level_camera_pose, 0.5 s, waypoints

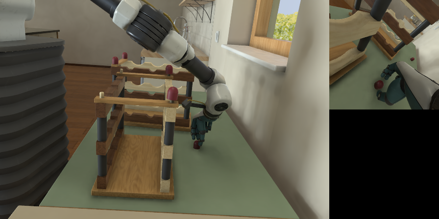R 156 419 913, 0 100 0, -18 0 98, 39, tips 15 20 124, 24 74 125, 6 74 125, -10 40 66, -22 39 60. Base. Camera 455, 2 32 95, 100 -7 0
R539605478500600500482500598039t500500500i500500500m500500500r500500500l500500500 B500500500

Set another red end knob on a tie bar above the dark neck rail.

R539609478500600500482500598039m500499500r500499500
